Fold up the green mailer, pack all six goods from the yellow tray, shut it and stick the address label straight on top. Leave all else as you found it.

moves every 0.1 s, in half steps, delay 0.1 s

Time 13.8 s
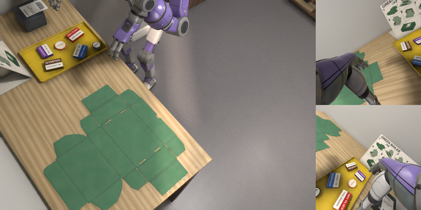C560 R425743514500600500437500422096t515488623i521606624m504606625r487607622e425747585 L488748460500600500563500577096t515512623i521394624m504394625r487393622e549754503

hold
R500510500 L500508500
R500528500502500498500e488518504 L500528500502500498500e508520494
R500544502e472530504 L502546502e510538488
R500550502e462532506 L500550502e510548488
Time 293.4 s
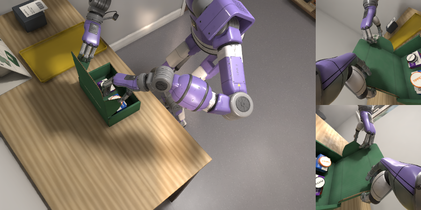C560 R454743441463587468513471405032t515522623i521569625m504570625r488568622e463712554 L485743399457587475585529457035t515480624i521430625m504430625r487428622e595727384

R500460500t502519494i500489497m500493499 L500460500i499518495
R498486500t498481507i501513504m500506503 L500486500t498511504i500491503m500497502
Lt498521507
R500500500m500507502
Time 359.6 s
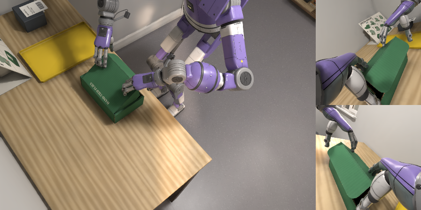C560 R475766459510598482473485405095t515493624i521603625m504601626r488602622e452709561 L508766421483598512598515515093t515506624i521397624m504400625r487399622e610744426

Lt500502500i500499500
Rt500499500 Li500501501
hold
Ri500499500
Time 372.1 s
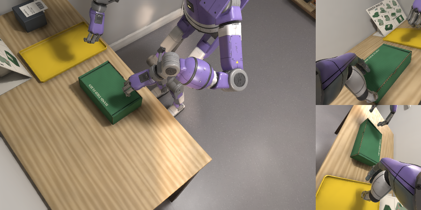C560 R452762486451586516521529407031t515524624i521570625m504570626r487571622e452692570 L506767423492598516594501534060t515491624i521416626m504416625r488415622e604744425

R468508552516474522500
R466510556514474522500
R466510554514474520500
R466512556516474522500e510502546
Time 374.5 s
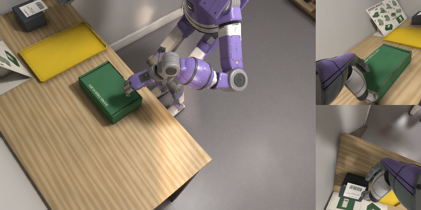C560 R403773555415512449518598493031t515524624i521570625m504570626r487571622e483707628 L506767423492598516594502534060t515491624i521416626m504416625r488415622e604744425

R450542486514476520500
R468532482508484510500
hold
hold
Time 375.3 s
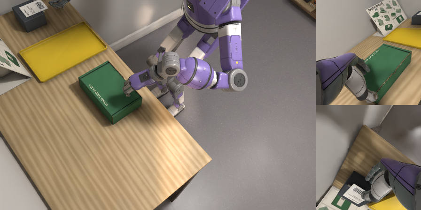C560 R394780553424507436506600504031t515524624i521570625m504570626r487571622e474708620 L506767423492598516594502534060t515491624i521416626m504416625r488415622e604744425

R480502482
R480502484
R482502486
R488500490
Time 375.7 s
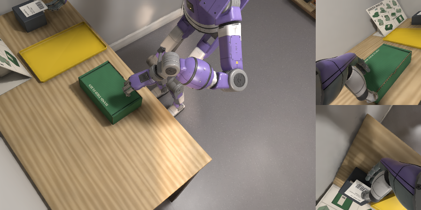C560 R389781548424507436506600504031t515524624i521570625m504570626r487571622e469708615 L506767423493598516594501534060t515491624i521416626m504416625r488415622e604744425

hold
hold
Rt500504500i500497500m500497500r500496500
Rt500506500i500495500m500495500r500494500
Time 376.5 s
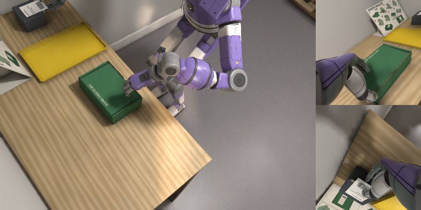C560 R387781547424507436506600504018t515531625i521564625m504563626r487563622e468708613 L506767423493598516594501534060t515491624i521416626m504416625r488415622e604745425

Rt500505500i500495500m500494500r500494500
Rt500505500i500495500m500494500r500494500
Rt500505500i500495500m500494500r500494499
Rt500505500i500494500m500494500r500495499
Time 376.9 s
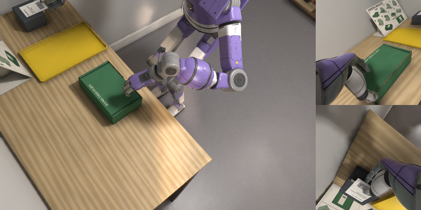C560 R387781547424507436506600504006t515536625i521558626m504556626r487555622e468708613 L506767423493598516594501534060t515491624i521416626m504416625r488415622e604744425

Rt500505500i500494500
Rt500505500i500495500r500498500
R500500500t501514494i500493496m500495497r500496500
Rt503527486i499486492m501491494
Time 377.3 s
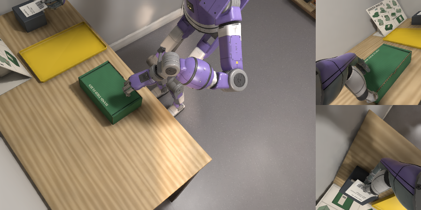C560 R387781547424507436506600504000t515539625i521552626m504552626r487551621e468708613 L506767423492598516594501534060t515491624i521416626m504416625r488415622e604744425

Rt505536478i498480488m501488492
Rt505534480
R502498502t504533481m500487493r500499500
R504486506t504532482
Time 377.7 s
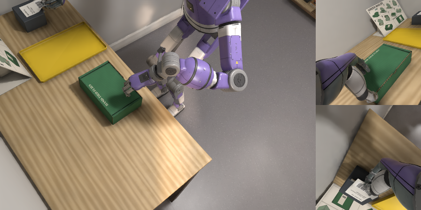C560 R387781547424507436506600504000t516543623i522552625m505552625r487548621e468708613 L506767423493598516594501534060t515491624i521416626m504416625r488415622e604744425

R508474510500502500500e520496522
R514462510
R518458514
R520452516
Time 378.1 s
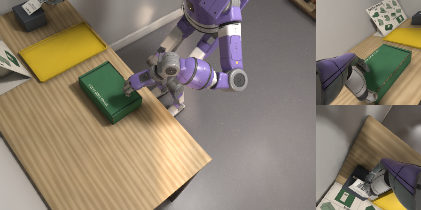C560 R389774549423507436506600504000t516543623i522552625m503552625r487547621e472707618 L506767423492598516594501534060t515491624i521416626m504416625r488415622e604745425

R524454518
R516470512
hold
hold
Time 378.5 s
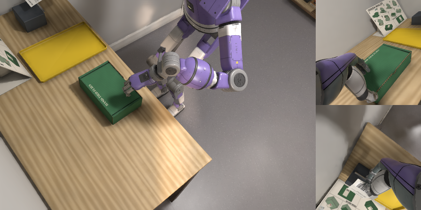C560 R393766552423507436506600504000t516543623i522552625m503552625r487547621e479707625 L506767423492598516594502534060t515491624i521416626m504416625r488415622e604745425

hold
hold
hold
hold
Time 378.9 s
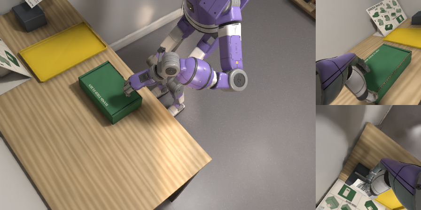C560 R393766552423507436506600504000t516543623i522552625m503552625r487547621e479707625 L506767423493598516594501534060t515491624i521416626m504416625r488415622e604745425

R500500502
hold
hold
hold
R528496464502498498500
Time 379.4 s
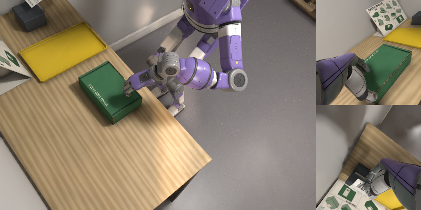C560 R393766552423507436506600504000t516543623i522552625m503552625r487547621e479707625 L506767423492598516594501534060t515491624i521416626m504416625r488415622e604745425

R556492430504498496500
R566488420504500496500
R568488418504500496500
R568490418504498496500
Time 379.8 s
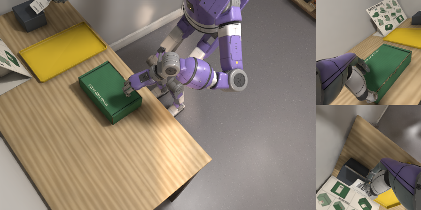C560 R403765541424510436508599507000t516543623i522552625m503552625r487547621e477706623 L506767423493598516594501534060t515491624i521416626m504416625r488415622e604745425

R568490418504498496500
R568492420504500494500
R568490420502500494500i497479489m502486492 L498500496500502500500t500497500i500502500m500503500r500503500
R568492418504498496500e450486436 L488498484496510494500t500492500i500508500m500508500r500508500
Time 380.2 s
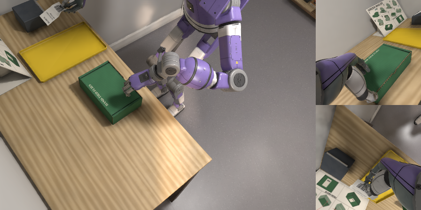C560 R418763523425515436511599510000t516543623i522552625m503552625r487547621e469705615 L506767423493598516594501534060t515491624i521416626m504416625r488415622e604745425

R566490420504498496500e450484422 L478494470492520488500t500488500i500511500m500512500r500512500
R564490420504498494500e454490414 L474492462490524486500t500489500i500512500m500512500r500512500
R568494420504498494500e456490408 L472492460490524486500t500490500i500513500m500512500r500512500
R568496422504500496500 L474494462490524486500t500490500i500512500m500511500r500511500
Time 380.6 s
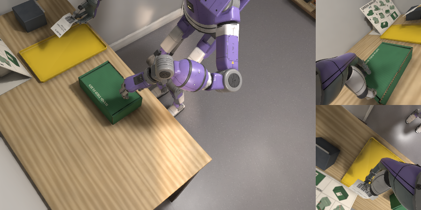C560 R433761505426519436514598513000t516543623i522552625m503551625r487547621e459703598 L502766417502599512597496522039t515480624i521426626m504427625r488426622e595742422

R568496418504500496500 L474492462490526486500t500491500i500506500m500505500r500506500
R566502420502498496500 L472492464490524486500t500496500i500504500m500504500r500504500
R566504420502498496500 L474494466490522488500t500500499m500501500
R566506422502500496500e496502384 L486496480494514494500t500496499i500504499m500503500
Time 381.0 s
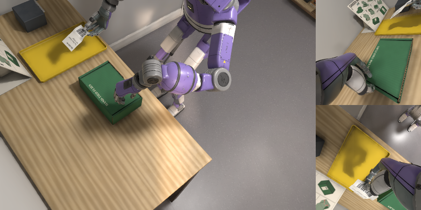C560 R448761488427523436517597515000t516543623i522552625m503551625r487547621e452702574 L497764409514599503599486504019t515470625i521437626m504436625r488436622e582738420

R568504420502500496500t503532482 Lt500498500i500500499m500501500
R568504418504498496500 Lt500497499i500502499m500501499
R568504420 Lt500500501i500498501m500499500
R566504422502498496500 L498500500500500500500
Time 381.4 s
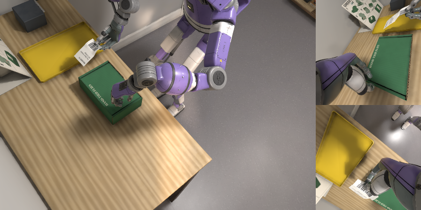C560 R463762470428527436520596518000t516543623i522552625m503551625r487547621e453703549 L495764406517598500598483498015t515468624i521439625m504438625r488437622e578736419

R566504422502498496500 Li500499500
R566506424502498496500
R562504426502500498500e548504414
R556504436502500498500
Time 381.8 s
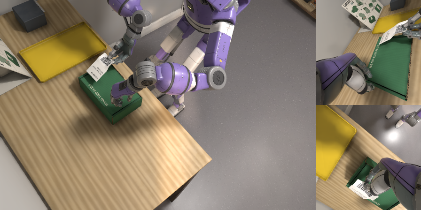C560 R478763453429530436522595520000t516543623i522552625m503551625r487547621e461706527 L495764406517598500598483498016t515469625i521438625m504438625r488437622e578736419

R546506446
R524504472
R508500490t503531483i498478488m502486492
hold
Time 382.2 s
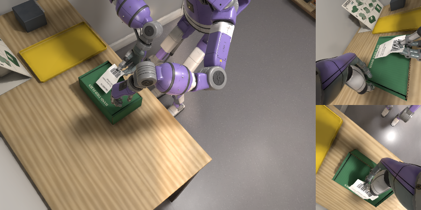C560 R488764442429531437523595521000t516543623i522552625m503551625r487547621e470707515 L495764406517598500598483498016t515469625i521438625m504438625r488437622e578736419

R500500500
R500502500502500502500m500488493
R496512496508500508500
R494522494514500512500
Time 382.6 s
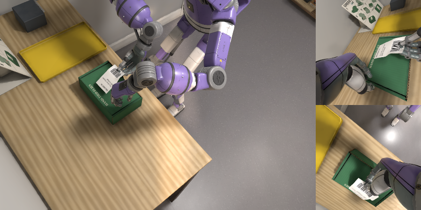C560 R488764442429531437523595521000t516543623i520552625m506551625r487547621e470707515 L495764406517598500598483498016t515469625i521438625m504438625r488437622e578736419

R494524494512500510500
R498522498
R500520502
R502516502
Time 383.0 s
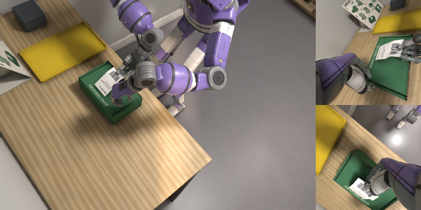C560 R487769441427531439516595528000t516543623i520552625m507551625r487547621e473709511 L495764406517598500598483498016t515469625i521438625m504438625r488437622e578736419

R504514502
R504512502
R502508502
hold
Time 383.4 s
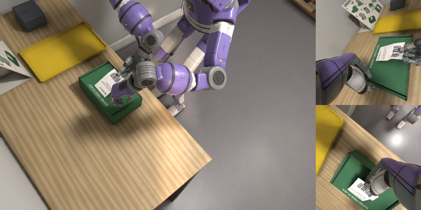C560 R487772441427531439516595528000t516543623i520552625m507551625r487547621e474711511 L495764406517598500598483498016t515469625i521438625m504438625r488437622e578736419

hold
hold
L474504528
L448508554
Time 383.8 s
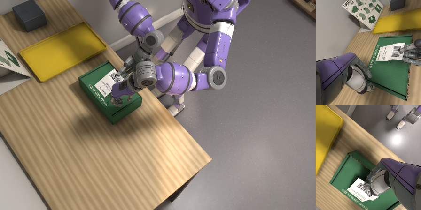C560 R487773441427531439516595528000t516543623i520552625m507551625r487547621e474711511 L495764406517598500598483498016t515469625i521438625m504438625r488437622e578736419

L436510566
L438512562
L444516558
L454520550
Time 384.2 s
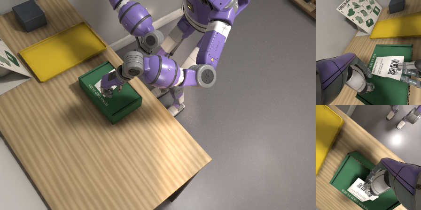C560 R487773441427531439516595528000t516543623i520552625m507551625r487547621e474711511 L483766419518598500598482498016t515469625i521438625m504438625r488437622e567739423

L468528536
L482534524
R498500498 L494534512
R496500496 L498530504
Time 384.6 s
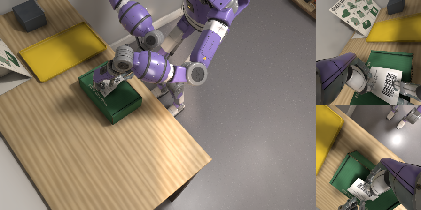C560 R487773441427531439516595528000t516543623i520552625m507551625r487547621e474711511 L475772427518598500598482498016t515469625i521438625m504437625r488437622e561742427

L500528500
L502526500
L502518500t501501500
hold
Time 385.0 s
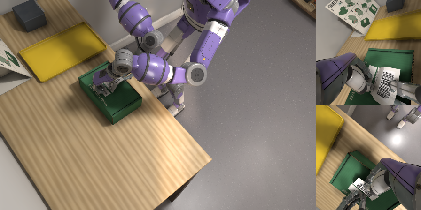C560 R487773441427531439516595528000t516543623i520552625m507551625r487547621e474711511 L475777427517599500599483498013t514467624i521439625m504438625r488437622e562744429

Lt502502500i500498501
hold
Li500497501
Rt504531483i499478488m498487492
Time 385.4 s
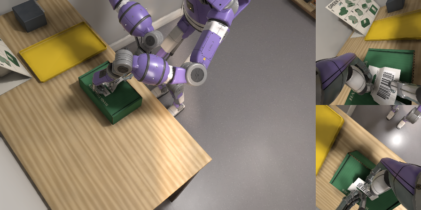C560 R487773441427531439516595528000t516543623i520552625m507551625r487547621e474711511 L474777427516599500599484498013t514468624i521440624m504439625r488437622e562744429

Lt503502500i500496501m500498501
Li500495502m500497501
hold
R498500498 Lm500497502
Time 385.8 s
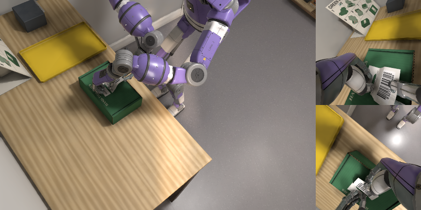C560 R487773441427531439516595528000t516543623i521552625m508551625r487547621e474711511 L474777427516599500599484498013t514468624i521440624m504439625r488437622e562744429

Lt501499500i500498500m500500501
Lt501495499i500501500m500502500
Lt501493498i500502499
Lt501495499
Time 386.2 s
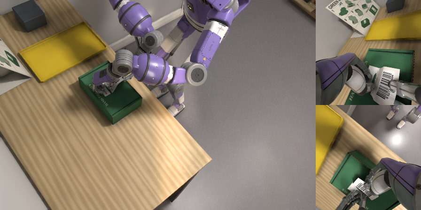C560 R487773441427531439516595528000t516543623i521552625m508551625r487547621e474711511 L474777427516599500599484498012t515467623i521440624m504439625r488437622e562744429

Rt502516493i499489495m498492496 L506512500t500505502i500496501m500497501
Rt500501500i500499500m500499500
Rt500499500i500501500m500501500r500501500 Li500494503m500495502
Rt500499500i500502500m501502500r500502500 Li500493502m500495502
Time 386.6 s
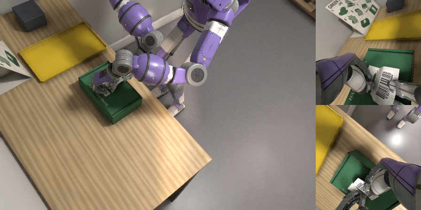C560 R487772441427531439516595528000t517542624i521552625m507551625r487547621e474711511 L475777427516599500599484498008t515464623i521442624m504441624r488437622e562744429

Rt500499499i500503499m501502499r500503500 Lt500506501i500493502m500495502
Rt500498500i500503500m501502500r500504500 Lt500506501i500492502m500495502
Rt499493500i500508500m500507500r500511500 Li500491502
Rt499493501i500509501m498507500r500511500 Lt500506501m500495502
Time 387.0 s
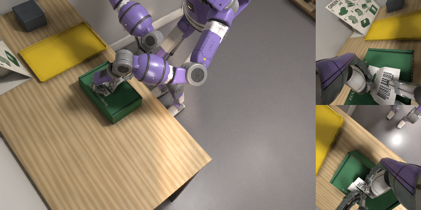C560 R487772441427531439516595528000t517540623i521554624m508554625r487550621e474711511 L475777427516599500599484498010t515466624i521441624m504439624r488437622e562744429

Ri499509501m497505500r500509500 Lt500507502i501490503
Ri499506501m497502500 Lm500495503
Rm498502500 Lt501507502i501490503m500495503
Ri500499500 Li501489502m500495502
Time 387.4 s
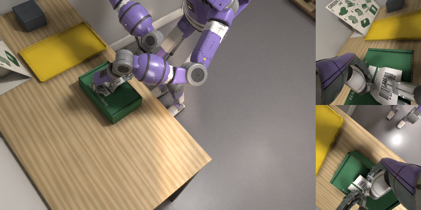C560 R487772441427531439516595528014t516533624i521564625m506560625r487561621e474711511 L475777427516599499599484498013t514467624i521440625m504438625r488437622e562744429

R498500498i501497500m498503501
R498498498t499499500 Li500489502m499494502
Ri500498500
Lt502505501i500489503
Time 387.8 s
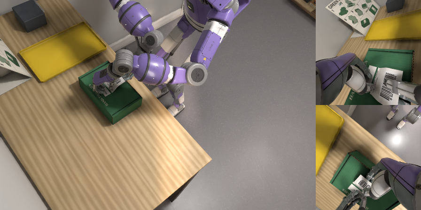C560 R487772441427531439516595528015t515533624i521563625m504561625r487562621e474711511 L475777427516599499599484498015t514468625i521439625m504438625r488437622e562744429

Rm501500500
Rm501499500
Lt502504500
Lt501500500i501488502
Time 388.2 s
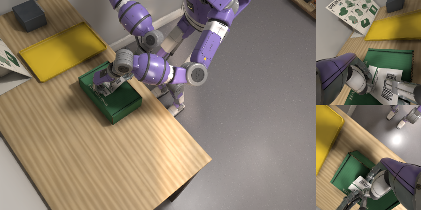C560 R487772441427531439516595528015t515532624i521561625m504563625r487562621e474711511 L475777427516599500599484498019t515472625i521439626m504437626r488437622e562744429

R500500498 Lt499497499
Lt499496499m500496502
hold
R504500502 Lt500498500i501488502
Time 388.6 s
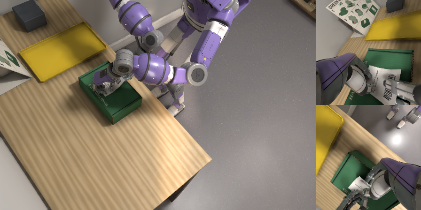C560 R487772441427531439516595528015t515532624i521562625m504562625r487562621e474711511 L475777427516599500599484498018t515471625i521439625m504437625r488437622e562744429

R510496508
R512494510
R512496510 Li501488502
R510496510 Lm500497502
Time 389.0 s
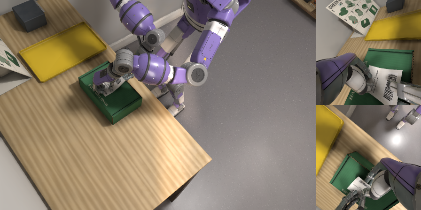C560 R489771443427531439516595528015t515532624i521562625m504562625r487562621e474711511 L475777427516599499599484498016t515469625i521438625m504437625r488437622e562744429

R510496510
R506498506
Lm500497501
hold
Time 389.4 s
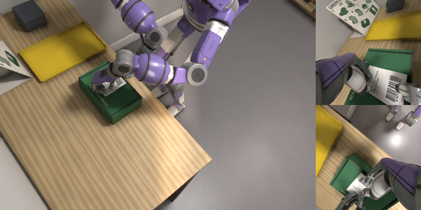C560 R491770445427531439516595528015t515532624i521562625m504562625r487562621e474711511 L475777427516599499599484498016t515469625i521437625m504437626r488437622e562744429

Li500489502
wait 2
R498502498
hold
Lm500498501
Li500490502
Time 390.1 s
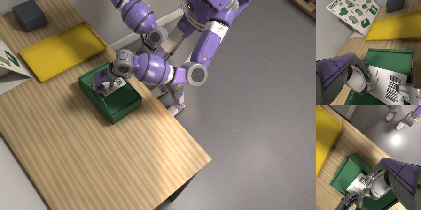C560 R491770445427531439516595528015t515532624i521562625m504562625r487562621e474711511 L475777427516599500599484498016t515469625i521437625m504437625r488437622e562744429

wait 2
R502492518t500494500i500506500m500506500r500506500
R502482540t500489500i500511500m500511500r500511500 L502512500
R488474558t500488500i500512500m500512500r500511500 L504498502
R472470570t500499500i500501500m500501500r500501500 L508484506m500499501
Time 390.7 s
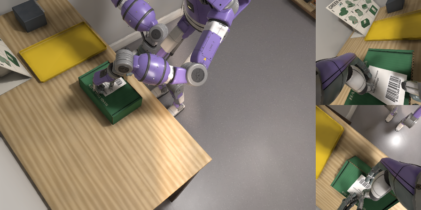C560 R492768449427531439516595528025t515527624i521567625m504567625r487567621e472709513 L475777427516599500599484498017t515469625i521437625m504437625r488437622e562744429

R462468574t500498500i500502500m500502500r500502500 L530482526i501494502m500501500
R456468576t500494500i500506500m500506500r500507500e454466572 L550490542i500505500m500502499
R452472572t500490500i500510500m500510500r500510500 L540506530i500509498
R448476572 L514516510i500509498
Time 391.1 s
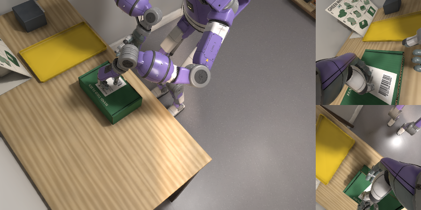C560 R484761465427531438516595528037t515521624i521573625m504573626r487573621e462703526 L481774433517599499599483498021t515469625i521429628m504437626r488437622e567745427

R444478570 L500522502
R446478566 L498520500
R470486540 L502512500
R490496512 L504508500
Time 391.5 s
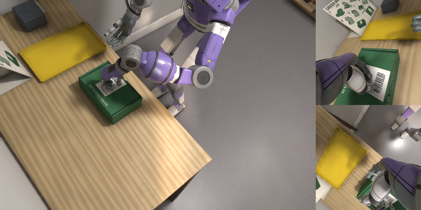C560 R472756480427531439516595528052t515513624i521580625m504581626r487580621e454698547 L482777434517599500599483498015t515469625i521439625m504438625r488437622e569747428

L504494500i500498500
L510480506
R500500500500500500500 L528478524
L546490538e534504490
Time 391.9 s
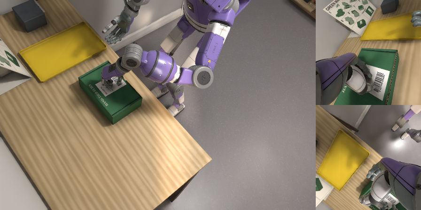C560 R471755481427531439516595528052t515513624i521580625m504581626r487580621e453698549 L484775435517599500599483498016t515469625i521438625m504438625r488437622e570746428

L534508528e528506494
L512518510
L500522500
L500522500
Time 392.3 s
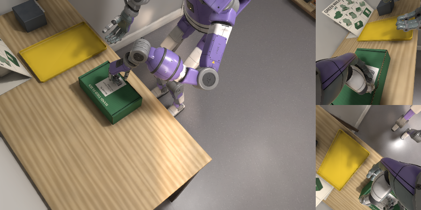C560 R471755482427531439516595528052t515513624i521580625m504581626r487580621e453698549 L490776440517599500599483498016t515469625i521437625m504438625r488437622e575748427

L500512500
hold
hold
Li500499501
hold
